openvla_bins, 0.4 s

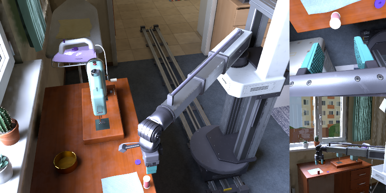R 19 261 1058, 1 78 63, -20 -62 76, 60. Camera 1016, -1 -78 -63

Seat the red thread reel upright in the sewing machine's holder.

128 144 141 128 128 128 163
